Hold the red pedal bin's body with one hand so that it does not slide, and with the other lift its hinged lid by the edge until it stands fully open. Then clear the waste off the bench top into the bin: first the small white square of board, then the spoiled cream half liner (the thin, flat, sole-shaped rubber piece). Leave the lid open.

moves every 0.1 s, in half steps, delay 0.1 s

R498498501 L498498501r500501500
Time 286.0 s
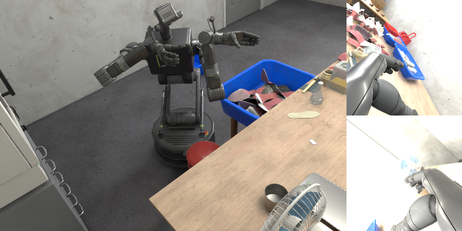C540 R491658554595496470470496405096t515488623i521606624m504606625r487607622l472604602e384693578 L573659559551506414414501449096t515512623i521394624m504394625r487393622l472396602e533731565

R483506502t500502500i500499500r500497500l500498501 L485498495500504494500t500494501i500506501m500506500r500506500l500504502
R460520500500498503500t500513503i500494502m500496500 L462500481502510487500t500489501i500511501m500512500r500512500l500509504
R434540497501496504500t500502501i500498501m500497500 L433502466503516479500t500489501i500512501m500512500r500512500
R418556495501492507500 L411504453505520472500t500488500i500512500m500512500r500512500e480550523
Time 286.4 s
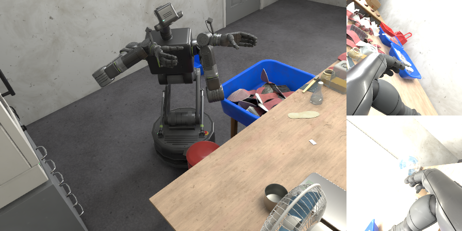C540 R487660554596497471471495404095t515494625i521603625m504604625r488604622l472602603e381694579 L569659557547504412412506453087t515504624i521403626m504402625r487402622l472402605e532733566

R415574492501490510500 L400506447506524468500t500488500i500511500m500512500r500512500l501505503e487554528
R424584490501486513500 L399510443508524466500t500488500i500511500m500512500r500512500l501510503e491552529
R438592488500484516500 L400512444508524466500t500487500i500511500m500512500r500512500l501514503e494548529
R450600486503482519500 L402514443506524465500t500489500i500512500m500512500r500512500l500516501e501544528
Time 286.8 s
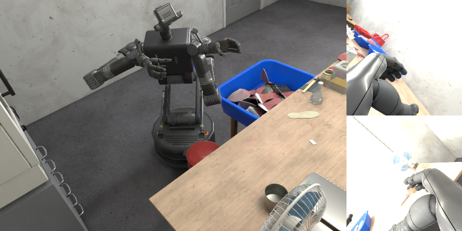C540 R471676552598504478479494402096t515491624i521602625m504603625r488604622l472602603e361705592 L549661545534500406409527467058t515490624i521417626m504417625r488417622l473411609e528742570

R459604483502482520500 L402514443506524465500t500490500i500512500m500512500r500512500l500512500e526528520
R466606482502480520500 L403516444506522465500t500491500i500511500m500512500r500511500l500511500e539516514
R473610481502480520500 L406518444506522465500t500491500i500506500m500505500r500505500l500505500e535510512
R476608481502480520500 L407520446508524466500t500501500i500502500m500501500r500504500l500505500e519512513
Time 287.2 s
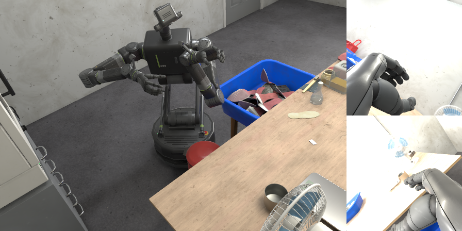C540 R463698549598517491492494400096t515491624i521602625m504603625r487604622l472602603e349710606 L528664534519498402415550483032t515478624i521431626m504431625r488431622l473427609e532748574

R476610481502482517500 L410522446508524466500t501489497i500508498m500504499l500503500e509516513
R474606483500482516500 L411524448508524466500t500498500i500502500m500502500e502518514
R473610484499482514500 L415528449509524465500t501490498i500505499m500503499
R471606483498484513500 L418526452508524466500t502480494i499510497m500505498
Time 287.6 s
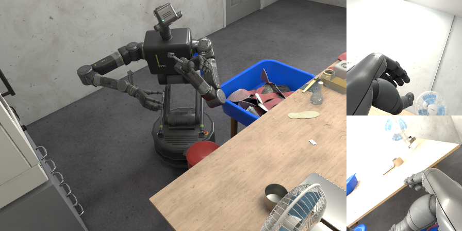C540 R458720546596528504506494400096t515491624i521602625m504603625r487604622l472602603e345708611 L509669523503501400427569498021t516471624i521436625m504434625r488433622l473431609e534751577

R469610482498486510500 L425530454508526466500t500498500i500501500m500501500
R470608484498486510500 L429532456508526466500t499507502i500495501m500498501e531496502
R468610485498486510500 L435536459508526466500t498514504e535492501
R470608484497486508500e523516469 L437536462508526469500e534490499
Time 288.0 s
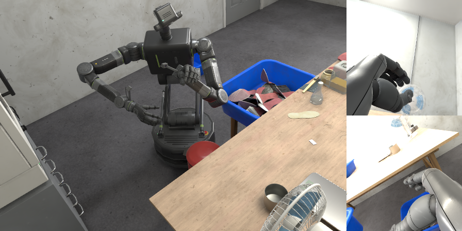C540 R451742542593534513517493402096t515491624i521602625m504603625r487604622l472602603e347701608 L493676513487508401446583514017t516468623i521437625m504435625r488433622l473431609e537752578

R470612484497486508500 L440540465509528468500e536488498
R473610484498486510500 L447540470509526468500e538486498
R474610486498488510500 L452542473509526468500e541482498
R477610486498488510500 L456544477508526469500e541478498
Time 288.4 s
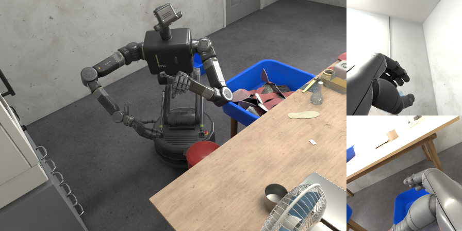C540 R445765539589540522527493404096t515491624i521602625m504603625r487604622l472602603e352706601 L480685506473519406469591527024t515473624i521434625m504433625r488433622l473431609e544750578

R475612487499488508500 L460548482510526469500
R477608486499488508500 L464550486510526469500
R474610486499488508500 L469548490512526468500
R475610487501490510500 L472550495512524468500
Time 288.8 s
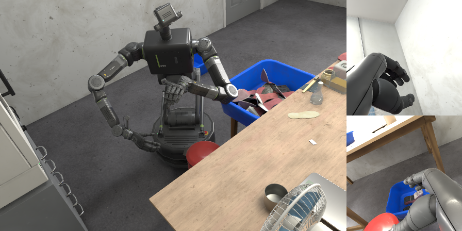C540 R440788536585545529535494407096t515491624i521602625m504603625r487604622l472602603e361715594 L471696502462532413495593537024t515473624i521434625m504433625r488433622l473431609e551745577

R477598489501492507500 L476554500513524467500
R482576492501494504500 L478556506513524467500
R488546495 L484556509513522467500e542448493
R496518498 L485556513513522467500
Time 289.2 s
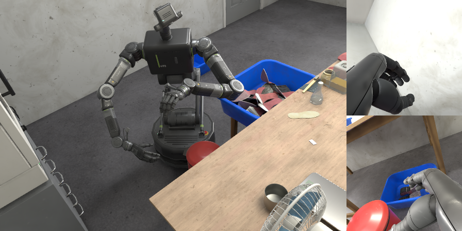C540 R435806534581548535541496409096t515491624i521602625m504603625r487604622l472602603e372729590 L466709503458549423522587544024t515473624i521434625m504433625r488433622l473431609e559738576

L486558515516522467500
L487560519516522467500
L490560522516520467500
L490560525516520467500
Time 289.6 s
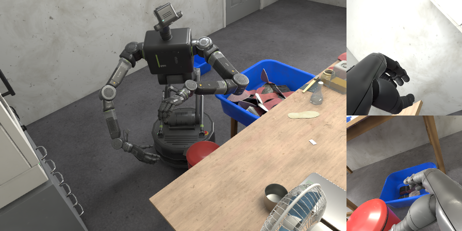C540 R435807534581548534541496409096t515491624i521602625m504603625r487604622l472602603e374731590 L464722506461565435547575547024t515473624i521434625m504433625r488433622l473431609e566728575

L493560525516520467500
L493560528516520467500
L495560528518520466500
L495560531518520466500e494448484
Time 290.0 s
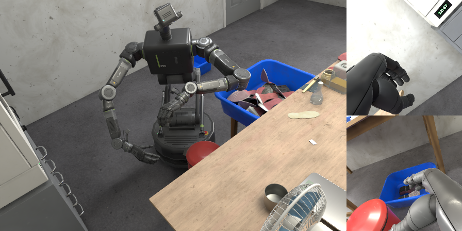C540 R435807534581548534541496409096t515491624i521602625m504603625r487604622l472602603e374731590 L462735511470580448568556547024t515473624i521434625m504433625r488433622l473431609e568719573

L497560532516520467500e491448484
L497560532516520467500e483458483
L497558532518518466500e476466481
L495556534516518464500e469472480
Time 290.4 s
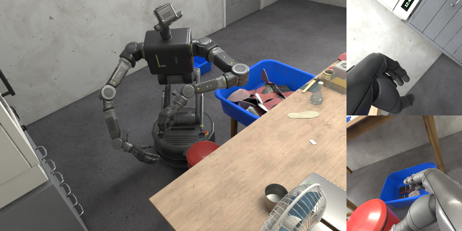C540 R435807534581548534541496409096t515491624i521602625m504603625r487604622l472602603e374731590 L462748517483591461585533541024t515473624i521434625m504433625r488433622l473431609e566710570

R500498503 L495556537516516464500e465476478
L495556537514514464500e459482478
L498556537514512464500
L499556541514512461500
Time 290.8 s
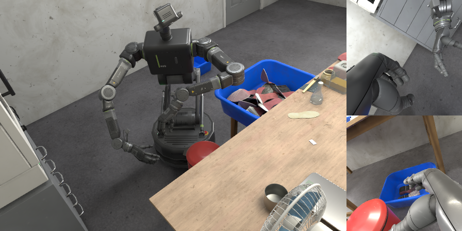C540 R435807534581548534541496409096t515491624i521602625m504603625r487604622l472602603e373731590 L462760525503596472594507534024t515473624i521434625m504433625r488433622l473431609e560705566

L500558545514510461500
L500562551514508461500
L502568557514508461500
L505574563514508461500
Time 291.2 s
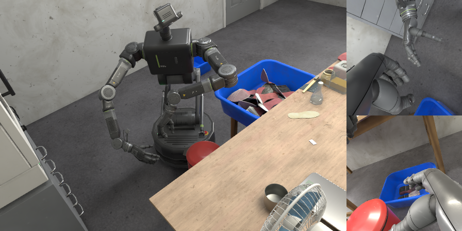C540 R435807534581548534541496409096t515491624i521602625m504603625r487604622l472602603e373731590 L463772534527594480594479527024t515473624i521434625m504433625r488433622l473431609e550704562

L506580567514508461500e433518487
L506584570515508463500e430526490
L506578564513508467500e437530495
L505562551510506475500e449530500
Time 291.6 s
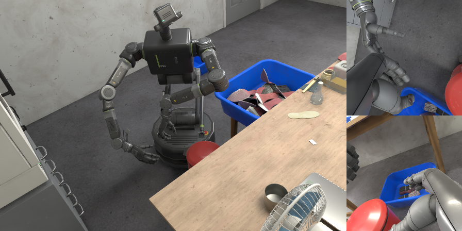C540 R435807534581548534541496409096t515491624i521602625m504603625r487604622l472602603e373731590 L465788547550586487586452518024t515473624i521434625m504433625r488433622l473431609e537708560

L505536533505504485500
L502514517502502493500
hold
hold
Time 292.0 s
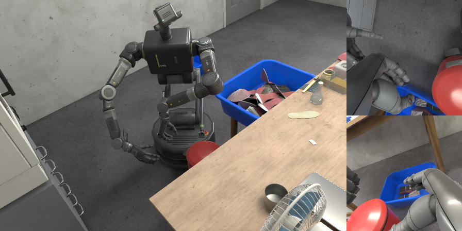C540 R435807534581548534541496409096t515491624i521602625m504603625r487604622l472602603e374731590 L466795553558581488581444514024t515473624i521434625m504433625r488433622l473431609e530712560

hold
hold
R501496502
R503494503 L501496502
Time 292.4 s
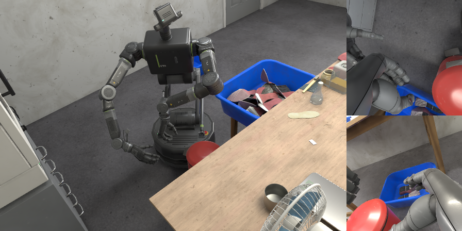C540 R435807534581548534541496409096t515491624i521602625m504603625r487604622l472602603e374731590 L466795553558581488581444514024t515473624i521434625m504433625r488433622l473431609e530712560

hold
hold
hold
R501500502 L501500502
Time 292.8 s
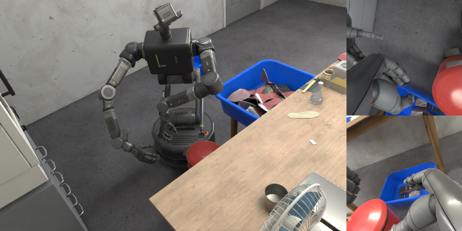C540 R435807534581548534541496409096t515491624i521602625m504603625r487604622l472602603e373731590 L466795553558581488581444515024t515473624i521434625m504433625r488433622l473431609e530712560

R500510503501500502500e499514496 L503510503e507536499
R501528504e491528492 L503528503503500500500e514574498
R501546504503500500500e482546489 L503546503e517604493
R501556502e481558487 L503556500e513612491
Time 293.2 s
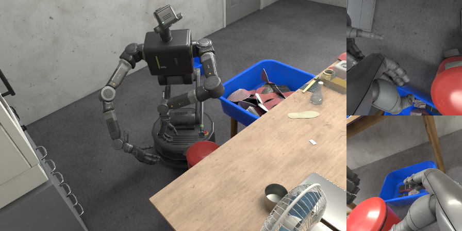C540 R435813535581548535541498409096t515491624i521602625m504603625r487604622l472602603e372736589 L466800553558581490581444514024t515473624i521434625m504433625r488433622l473431609e532724559

R500558500e478560487 L501558502e511610491
R501552502500500500500e477556489 L501552502500500500500e508602491
R500544503e474550488 L501544502e505592488
R500540503e474548488 L501542502e504586486
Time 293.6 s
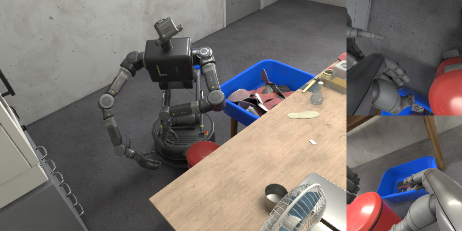C540 R435823535581547535541498409096t515491624i521602625m504603625r487604622l472602603e368744588 L466810553558581490581444514024t515473624i521434625m504433625r488433622l473431609e534740558

R501538502e474546488 L501540502e501584486
R503540500e474548488 L501540502e501586486
R501538502e472550490 L501540502e500590484
R500538500e471552491 L501540502e498594486
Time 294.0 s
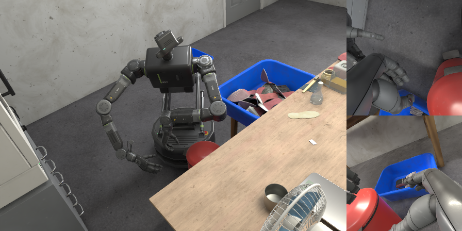C540 R435832535581547535541498409096t515491624i521602625m504603625r487604622l472602603e362753586 L466819553558581490582444514024t515473624i521434625m504433625r488433622l473431609e535757555

R502530499e471548491 L500534500499500498500e497596487
R502520499497500500500e466540492 L502522499e494590487
R500502497e473524497 L502506499497500500500e492570491
R499492498497500500500 L502496499e496538498
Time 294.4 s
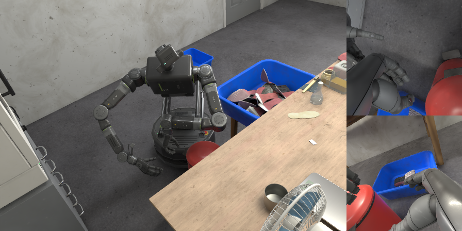C540 R435838535581548535541497409096t515491624i521602625m504603625r487604622l472602603e356762584 L466825553558581490581443514024t515473624i521434625m504433625r488433622l473431609e535776553

L500492500
hold
R503506503
hold
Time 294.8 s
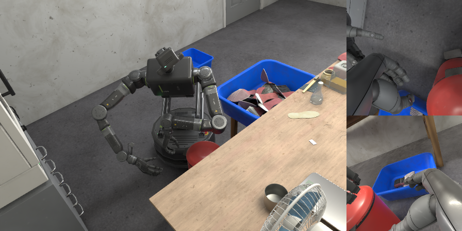C540 R435837534581548534541496409096t515491624i521602625m504603625r487604622l472602603e353763585 L466824553558581489581444515024t515473624i521434625m504433625r488433622l473431609e534780552

L501500507500500497500
R501498502 L497506530502504490500
R507500502 L492514555504508483500e458498495
R525510502494508500500e509518498 L488534577510508475500e436484487
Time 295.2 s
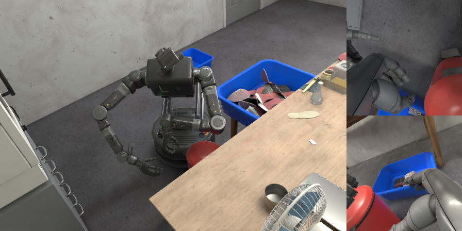C540 R435837534581548534541497409096t515491624i521602625m504603625r487604622l472602603e353763585 L466826556561578489579440513024t515473624i521434625m504433625r488433622l473431609e532780552

R551520500492516499500e514532501 L489550582513506467500e421488492
R578532501491524508500e521546500 L492572579512506463500e417516512
R597536498496524517500e528556499 L498588571512506463500e424542529
R606538500505512527500 L509600559511506464500
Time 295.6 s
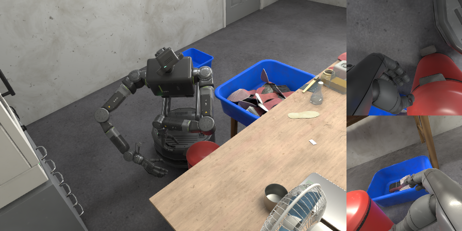C540 R446842533583551523530493405096t515491624i521602625m504603625r487604622l472602603e356768585 L464836571577563491564423504024t515473624i521434625m504433625r488433622l473431609e518780552

R605536498512496529500 L518600545509506465500e454562548
R596530500513480523500 L521584530506506471500e474562552
R582532502513470515500 L520562520506504479500e487552546
R570534507511466506500 L514532509e497528527
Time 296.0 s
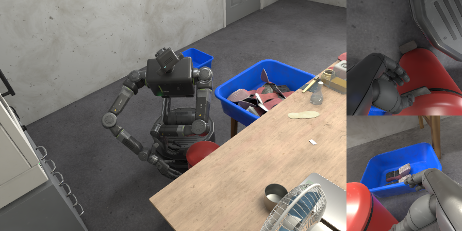C540 R465850534572562531536505407096t515491624i521602625m504603625r487604622l472602603e368771575 L468854579589545491544410497024t515473624i521434625m504433625r488433622l473431609e508791561

R565534510506464498500 L505510503500502497500e501510510
R561536515502464487500
R557536516500468482500
R544530517497476481500
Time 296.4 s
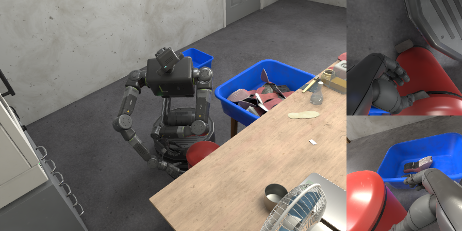C540 R478857536564558550558507419096t515491624i521602625m504603625r487604622l472602603e392768562 L469857580590542490542409496024t515473624i521434625m504433625r488433622l473431609e508795564

R530520513497486484500
R515508508498494491500
R507502505
R501498502
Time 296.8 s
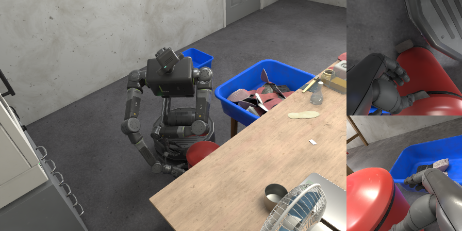C540 R483861538564553555565500424096t515491624i521602625m504603625r487604622l472602603e402777564 L469856580590542490542409496024t515473624i521434625m504433625r488433622l473431609e508795564

hold
hold
hold
hold
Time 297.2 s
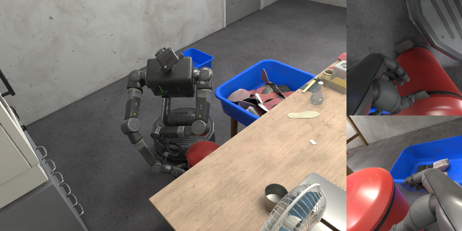C540 R483861538564553555565500424096t515491624i521602625m504603625r487604622l472602603e402777564 L469856580590542490542409496024t515473624i521434625m504433625r488433622l473431609e508795564

R500498500
hold
hold
R500500503t500501500l500502499 L501498502
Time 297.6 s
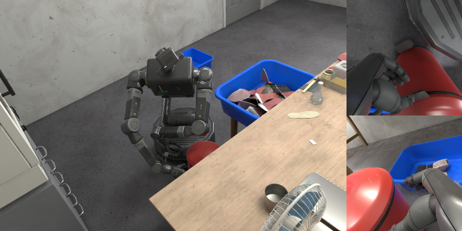C540 R483861538564553555565500424096t515491624i521602625m504603625r487604622l472602603e402777564 L469857580590542490542409496024t515473624i521434625m504433625r488433622l473431609e508795564

R502508506t500506501i500496500m500495500r500495500l500498501 L510502499
R506518510i500492500l501493504 L519504497
R512524516t500506500m500495500r500495500 L529506493
R516526521t500504500i500499499m500495500r500495500 L532506493501500502500
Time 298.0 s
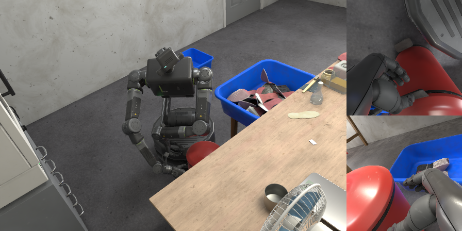C540 R484863539564553555565500424086t515496625i521595627m504599625r488599622l472599605e403779565 L471857580590542490542409496024t515473624i521434625m504433625r488433622l473431609e509795564

R517520520i500501499 L533504492
R519512518t500504500i500499500 L527500492
R516504515t500501500i500499500 L523498493
R512502514t500504500m500499500 L516498494
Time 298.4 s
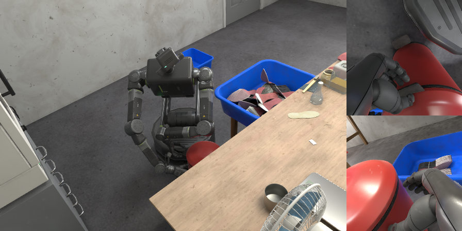C540 R487867543564553555565500424079t515501625i521594626m504595625r488595622l473596607e406783567 L477858578590543490543410495024t515473624i521434625m504433625r488433622l473431609e516795563

Rt500498500
L503498500
Rt501498500
hold
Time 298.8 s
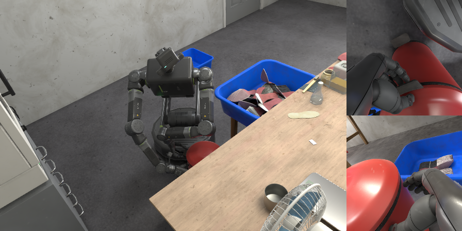C540 R488868543564553555565500424080t514499624i521594626m504594625r488595622l473596607e406783567 L479858577590543490543410495024t515473624i521434625m504433625r488433622l473431609e518795562

hold
Rt502500500 L500478500
L503454497500496500500e500472476
L509422495502494499500e503440452
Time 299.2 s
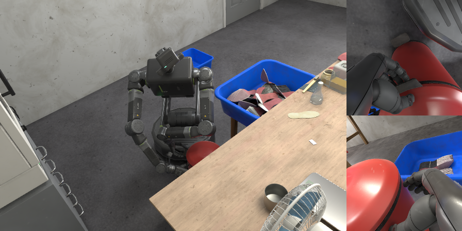C540 R488868543564553555565500424081t514499624i521594626m504594625r488595622l473596607e406783567 L479856577590543491543410495024t515473624i521434625m504433625r488433622l473431609e518795562

Rt503500500 L517398493503490497500e505410437
L526388490505490496500e513394436
Rt503501500 L536388487506490498500e521380439
L545394484507492496500e534384451
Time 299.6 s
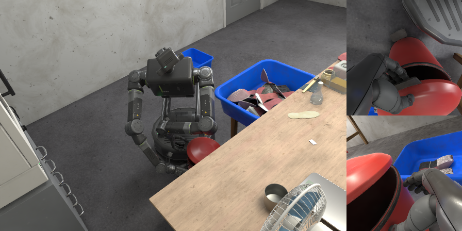C540 R488868543564553555565500424081t514499624i521594626m504594625r488595622l473596607e406783567 L483837576591542497542409496025t515473624i521434625m504433625r487433622l473431609e519779551

L552400481509492495500m500501500e545390463
L558406478512492495500e554392474
Rt503501501 L565412477512494495500e558382481
R503498503500500500500 L571418475512496495500e566390493
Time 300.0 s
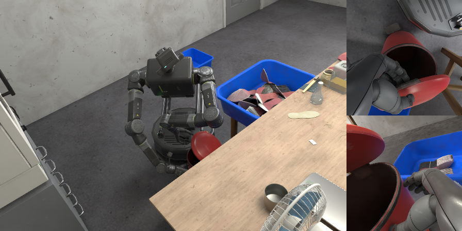C540 R488868544564553555565500424081t514499624i521594626m504594625r488595622l473596607e406783567 L493818572591541504541409492024t515473624i521434625m504434625r488433622l473431609e527757543

L575424474513498494500e576416505
L581428471514500495500e588438515
L584436471514502495500e584436522
Rt501504501i500499500m500499500 L588442467514504495500e583440528
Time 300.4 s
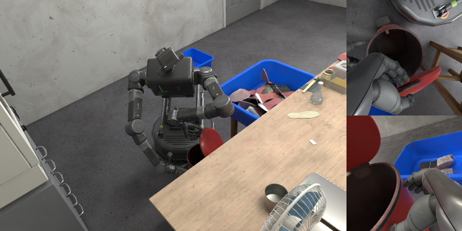C540 R488868543564553555565500424081t515499624i521594626m504594625r488595622l473596607e407783567 L508803567592538507539409484024t515473624i521434625m504434625r488434622l473431609e541739543

Rt501510501i500496500m500497500 L591450467514508495500e584456535
Rt501516501i500493501m500496500 L594460468514510495500e580462539
L594466468513510497500e572458543
Rt501512500i500496500m500499500 L587476471511510498500e565474541
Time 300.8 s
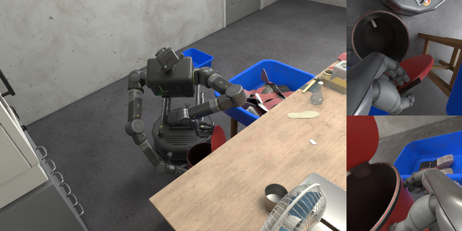C540 R488868543564553556565500424075t514501625i521592626m504591625r488595622l473596607e406783567 L526794560594535506535410473025t515473624i521434625m504433626r488433622l473431609e558728550

Rt501506500i500498500m500501500 L575484474509512498500e559492536
Rt501502500i500499500m500502500 L558492481506510498500e542502527
Rt501500500i500501500 L538494488504508499500e523498517
Rt501499500m500502500 L513488497e509496508
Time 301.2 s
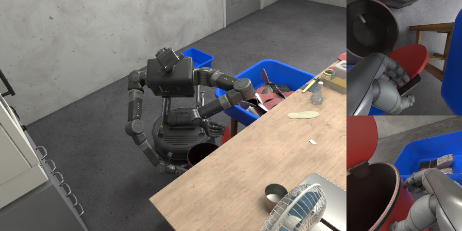C540 R488868543564553555565500424072t514504625i520591626m504592625r488595622l473596607e406783567 L540792555594534502532412465024t515473624i521434625m504434625r488433622l473431609e570725558

Rt501499500i501502500 L494480502
Rt501499500 L474472510
Rt501498500 L464468513
L471476510
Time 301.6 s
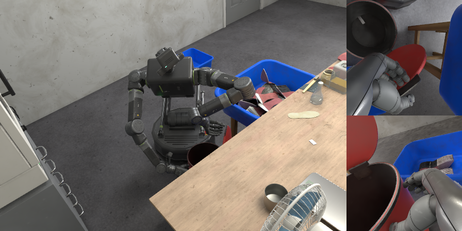C540 R488868543564553555565500424075t514503625i521592626m504593625r488595622l473596607e406783567 L539788555594534501532412464024t515473624i521434625m504434625r488433622l473431609e571723559

Ri500501500
hold
Rm500501500 L500498503
hold
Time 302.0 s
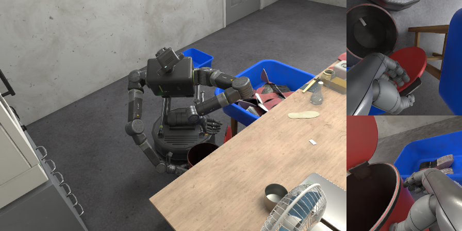C540 R489868544564553555565500424077t514502625i521593626m504593625r488595622l473596607e406783567 L536786556594534501532412464024t515473624i521434625m504434625r488433622l473431609e568722557

Lt500501500i500498501
Lt500509502i499488503m500508494r500505497l500501500
Lt500523502i497474502m501521476r501518485l503513495
Lt500533499i495467498m502522459r502528463l506527479
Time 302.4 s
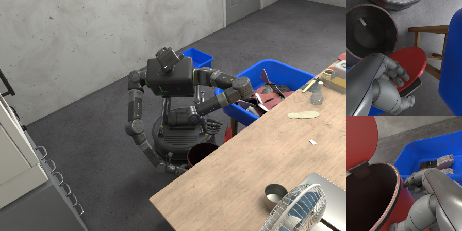C540 R489868544564553555565500424077t514502625i521593626m504594625r488595622l473596607e406783567 L536786556594534501532412464030t515478626i520426628m504439622r488436620l473432609e568722557

Lt500530497i495473496m502512459r502520454l507528461
Li497485496m501503476r501507465l502516461
Lm500501491r500499481l501504472
Lm500500495l500500490
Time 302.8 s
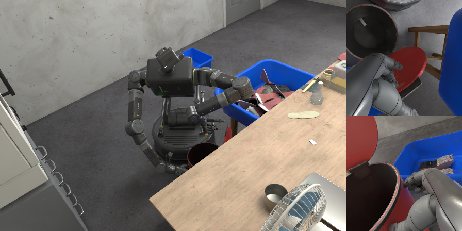C540 R488868544564553555565500424077t514502625i521593626m504594625r488595622l473596607e406783567 L536786556594534501532412464070t515511623i515396624m506456578r490460572l479462568e568722557

Lr500500496l501500498
R490490495t501498500i500501500 L503490497494496500500t501491501i500506501l500499497
R473478481500504500500t501495500i500504500m500503500r500503500l499503499 L512478487486492502500t501489501i500511501
R450460467500510500500t501492500i500507500m500506500r500506500l499505498 L523462477477486504500t500488501i500512501
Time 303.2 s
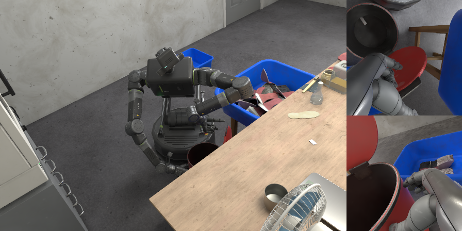C540 R488867543564553555565500424078t514501625i521594626m504594625r488595622l473596607e406783567 L537785556594534502533412467064t515507624i515399625m506456574r490460567l479461561e569722558

R429444462500516500500t501493500i500507500m500507500r500506500 L532450469471482507500t500490497i500508499
R419434462500516500500r500504500 L536442465467480505500t500489491i500509491
R414426463499514498500l500501499 L539438463464478505500t500487483i500511484e544478550
R417424469500510497500 L539440463463478506500t501490485i501511483e541480549
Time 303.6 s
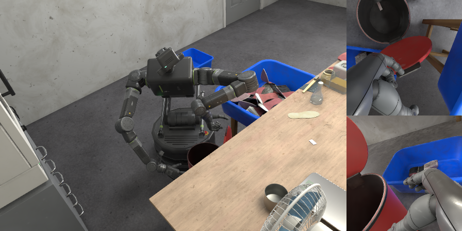C540 R474856535569553549557500418093t515493624i521600626m504601625r487601622l472600604e393774565 L543776550592539506539409489041t516492619i515414621m506456574r490460567l478461560e577718565

R417422472 L541440464463480506500t500496491i500503492
R426430477500502500500l501499501 L541440464463480506500t500497496i501504496
R443444481 L542440463466478506500t500494499i501506499m500500499r500500499l501500499
R463464488l501499501 L548438461464478505500t500498499i500501498m500500501l501500500
